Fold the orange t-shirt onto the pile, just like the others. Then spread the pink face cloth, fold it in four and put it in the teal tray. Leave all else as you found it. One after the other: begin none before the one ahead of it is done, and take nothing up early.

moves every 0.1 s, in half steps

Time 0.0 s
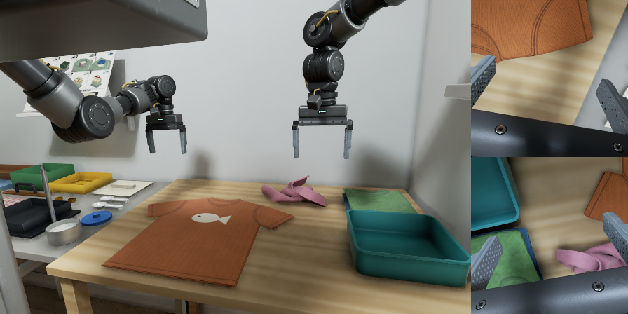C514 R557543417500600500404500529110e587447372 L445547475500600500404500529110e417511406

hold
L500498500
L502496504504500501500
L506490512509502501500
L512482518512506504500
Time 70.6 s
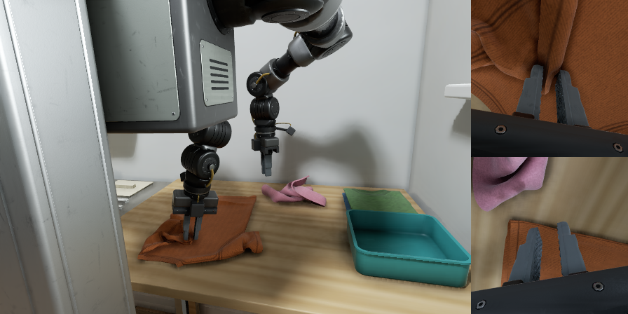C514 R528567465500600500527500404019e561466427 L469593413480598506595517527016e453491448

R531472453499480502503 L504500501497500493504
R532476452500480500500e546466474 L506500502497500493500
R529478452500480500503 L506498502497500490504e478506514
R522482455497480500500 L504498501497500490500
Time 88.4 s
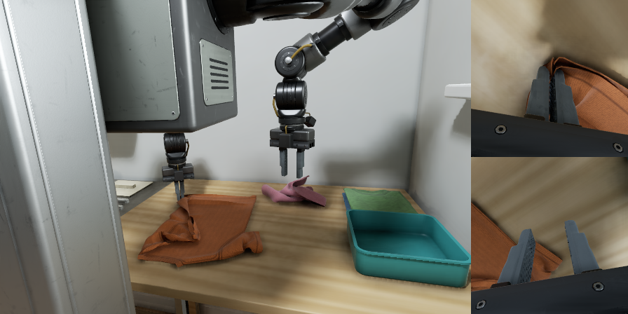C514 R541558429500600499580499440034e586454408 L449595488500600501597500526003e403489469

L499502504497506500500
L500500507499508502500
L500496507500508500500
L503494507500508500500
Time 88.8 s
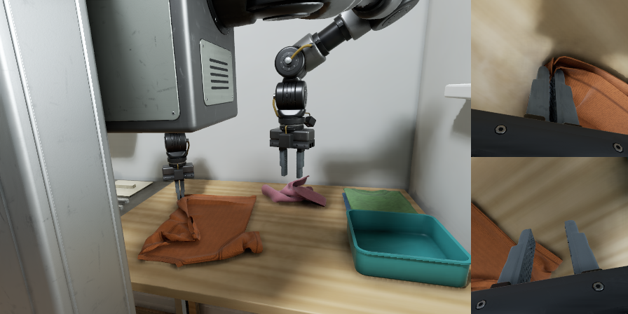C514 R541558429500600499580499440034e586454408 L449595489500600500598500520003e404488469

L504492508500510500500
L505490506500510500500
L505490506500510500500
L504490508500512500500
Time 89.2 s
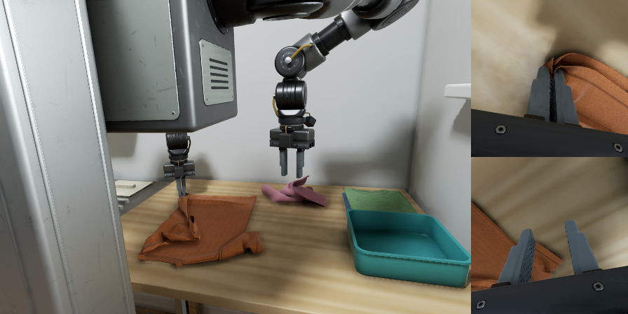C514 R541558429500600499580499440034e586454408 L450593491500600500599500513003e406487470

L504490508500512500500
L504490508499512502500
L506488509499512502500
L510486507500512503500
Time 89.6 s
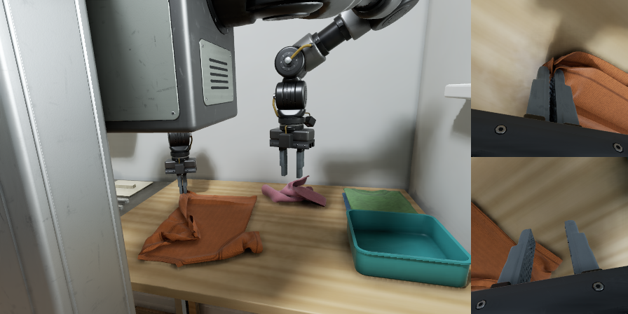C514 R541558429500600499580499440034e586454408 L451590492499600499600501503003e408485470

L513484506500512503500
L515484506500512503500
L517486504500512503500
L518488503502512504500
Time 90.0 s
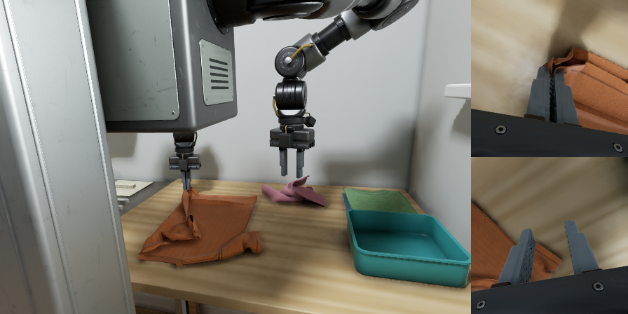C514 R541558429500600499580499440034e586454408 L455587494496600500600504494003e413482470

L518492503501512506500
L519496501501512506500
L518498498501510508500
L517500497503508510500
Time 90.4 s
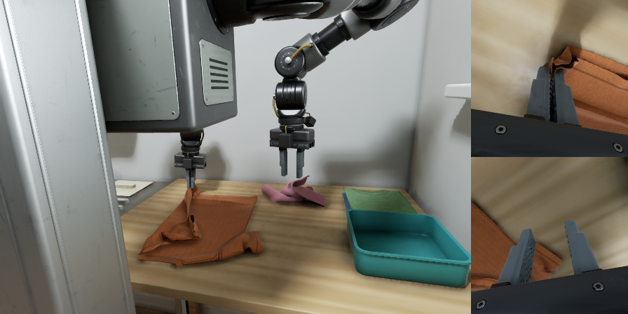C514 R541558429500600499580499440034e586454408 L459586494491600502599509486003e420481468

L521500495501508508500
L521500495501508508500
L519500494503508510500
L518500496503508510500
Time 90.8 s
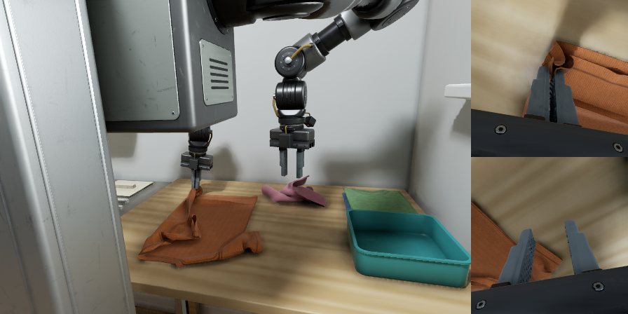C514 R541558429500600499580499440034e586454408 L463586493485599504597516480003e430482465

L518502496501508508500
L516506494501506508500
L516508494501506508500
L516510494500506507500
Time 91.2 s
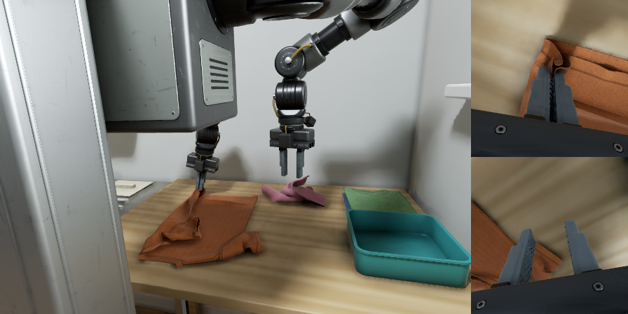C514 R541558429500600499580499440034e586454408 L467588492479598505594522475003e439485460

L515512493501506506500
L512514494501504506500
L511512495501504506500
L508508499
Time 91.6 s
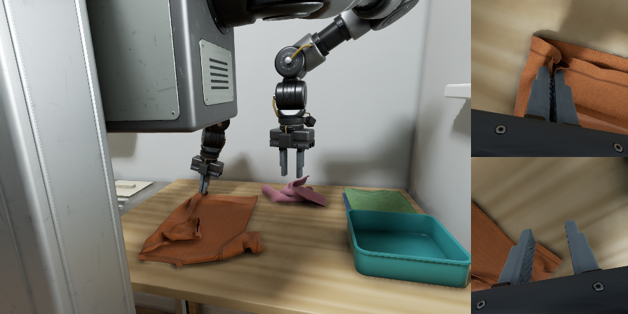C514 R541558429500600499580499440034e586454408 L470590490475597506593526472003e447489454

L503502500
L500500500
hold
hold
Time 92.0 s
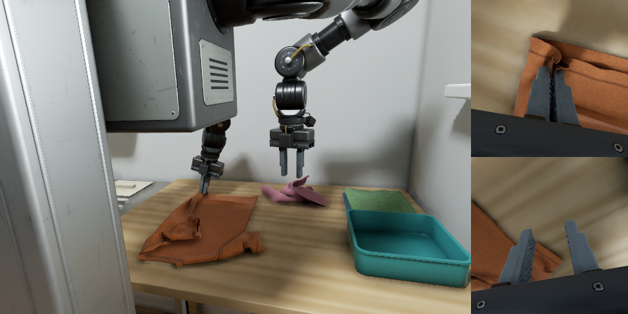C514 R541558429500600499580499440034e586454408 L470590490475597507593526472003e447490453

hold
L501502498
L502504501500500497500
L502504501
L500504500501500496500
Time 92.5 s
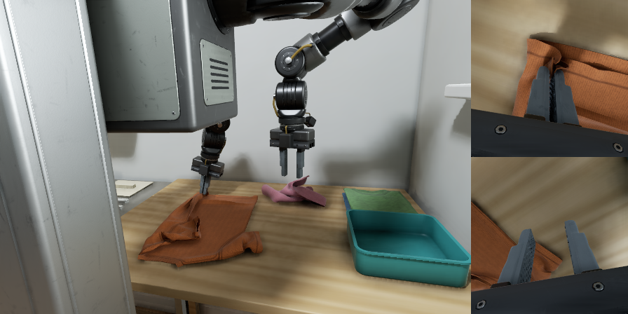C514 R541558429500600499580499440034e586454408 L470591491476597506593525472003e447490453

L501506498501500496500
L500504500498500496500
L503504500
L502504501500500497500
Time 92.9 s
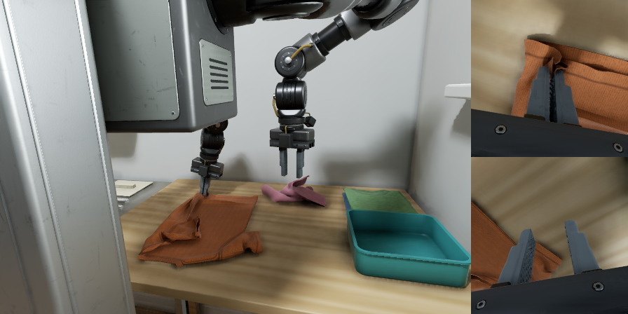C514 R541558429500600499580499440034e586454408 L470592491479598506593522472003e445490454

L501504498500502497506
L501502498501502496500
L503500500499500494507
L503500500497498493500
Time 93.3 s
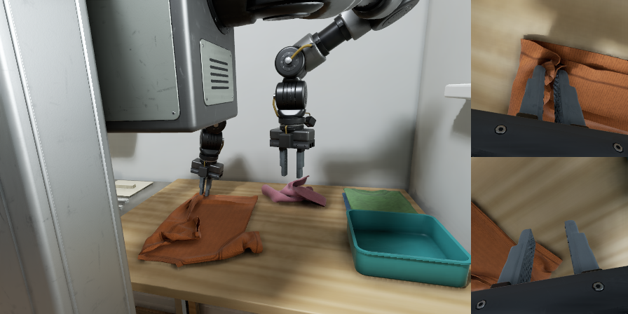C514 R541558429500600499580499440034e586454408 L471593490482598506594519472012e443490456

L504500498497500493505
L506500499497500493500
L504498501499500494504
L504500498499500494500
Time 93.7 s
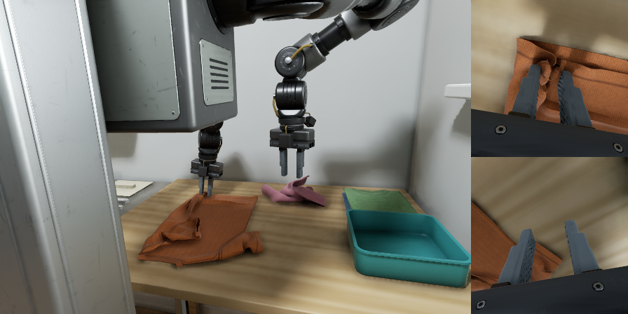C514 R541558429500600499580499440034e586454408 L472593490486599504595514471021e440489458

L504500498497500493503
L506500499497500493500
L506498499497500493500
L505498496497500493500
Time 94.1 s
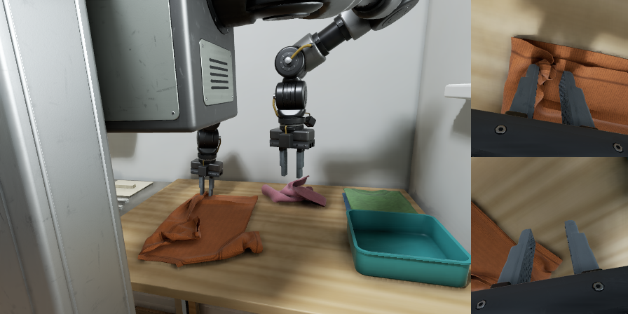C514 R541558429500600499580499440034e586454408 L473593490491600502595509471024e437488460

L507498497497500493505e484504506
L507498497499500494500
L507498497499500494500
L508498499499500492500
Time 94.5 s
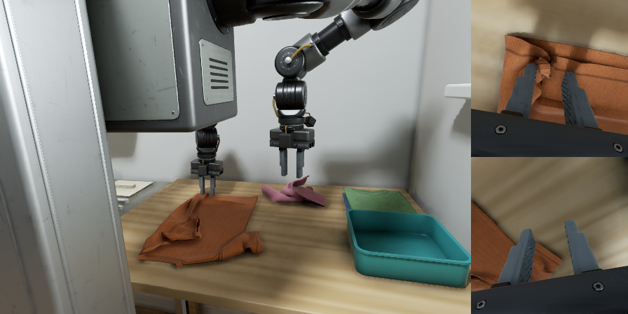C514 R541558429500600499580499440034e586454408 L475592489496600501596505471029e434488461

L510496497497500493503
L510494497498500496500
L512494496500500497500
L513496495
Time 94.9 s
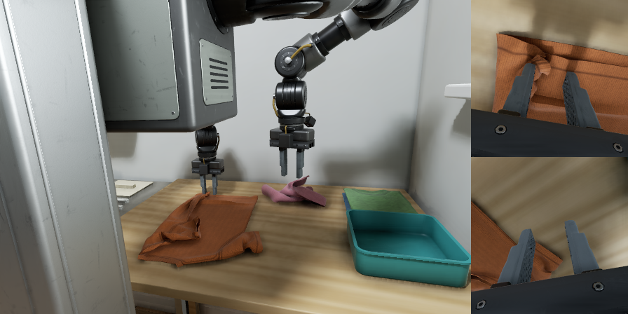C514 R541558429500600499580499440034e586454408 L477591489499600500596501471032e433488462

L516498494
L516504494
L513510495
L511512495
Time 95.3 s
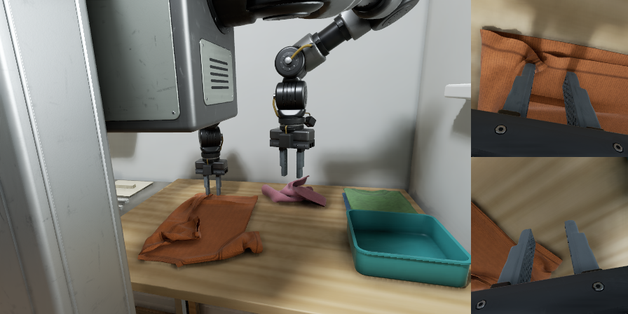C514 R541558429500600499580499440034e586454408 L480592488500600500596500471032e437489460

L510512497
L506508499
L501504498
hold
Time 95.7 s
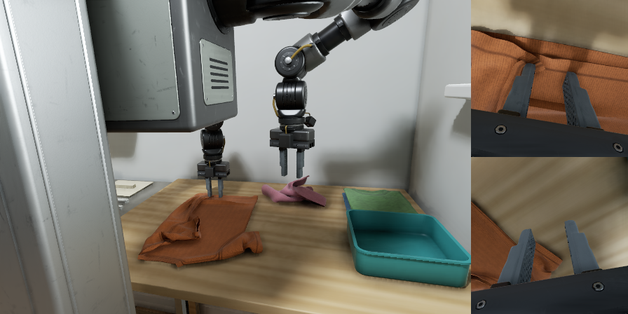C514 R541558429500600499580499440034e586454408 L482594487500600500596501471032e439491458

hold
R495502494 L498488499
R490504486500498500500 L495474497
R489506480 L493466495
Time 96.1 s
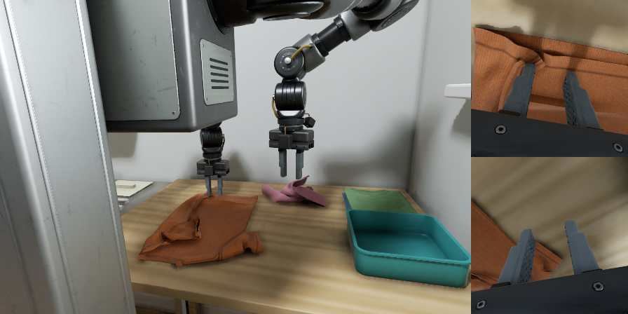C514 R540559427500600499581499441034e586455409 L481591487500600500596501471032e437488460

R488508479502498501500 L492466494
R485508480502498501500 L489464495
R483510478500498500500 L487464494498500499500
R483512478e489504512 L486466492
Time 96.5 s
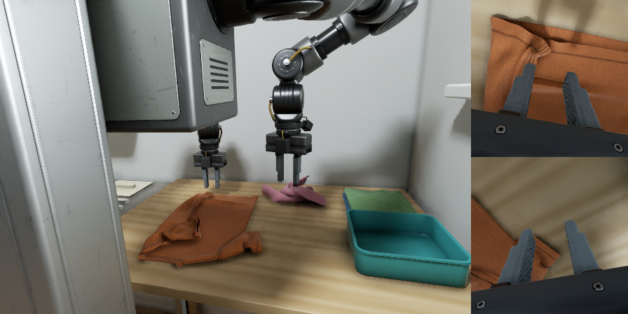C514 R537561423500600500581500442034e585457409 L479583485500600500596500471032e431482464

R483512476500498500500 L485466494
R480512476500496500500 L481470492500496500500
R481514474500496500500 L480472491500494500496
R481514474 L477472491500494500500
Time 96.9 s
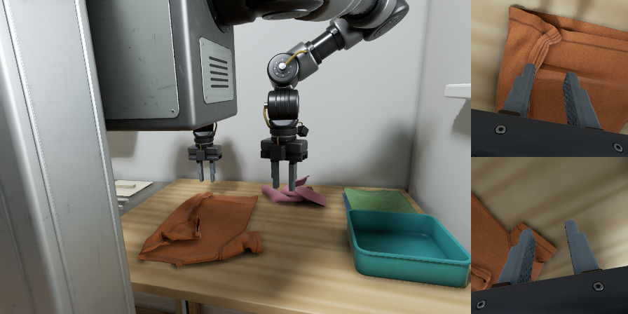C514 R533564417500600500583500444034e583459412 L475576484501600500596500473032e424477468

R479514475500498500500 L473474490500492500493
R479516478500496500500 L470474491498492499500
R479516478500496500500 L467474491497492500500
R477516477e490534510 L461476492499492502500
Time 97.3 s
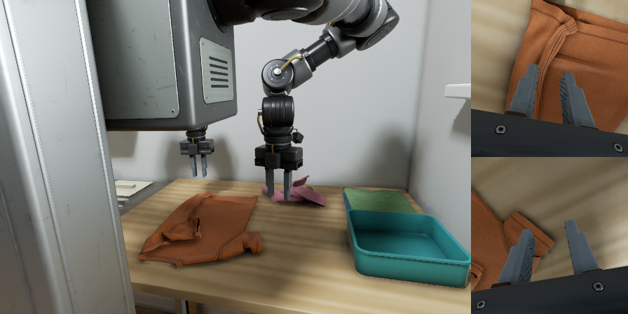C514 R528567412500600500584500446034e579464415 L469571482501600500598499479025e415473471

R479518478500498500500e494544505 L461476492500492500495
R479518478500496500500 L460478491500492500500
R479518481500496500500 L455480490500492500500
R479518481500496500500 L455482490500494500500
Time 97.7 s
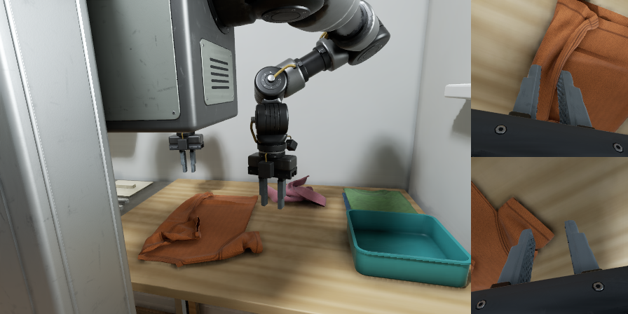C514 R524571407500600500585500448034e576472417 L459566480501600501599499485020e405470473

R478518482500494500500 L454484492499494502495
R480518483500494500500 L454486492499492502500
R482518484500496500500 L454488492498492499500
R482518484500496500500 L454490492498494499500
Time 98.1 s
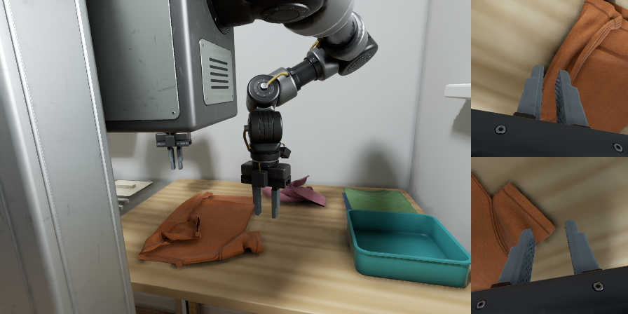C514 R519575404500600500587500451034e571478420 L449562478501600500600499491015e394468473

R482518487500496500500 L454494492499494502497e460488498
R483518490502496501500 L456496493499494502500
R485516490500496500500 L459496493500494500500
R487514491500496500500 L463496493
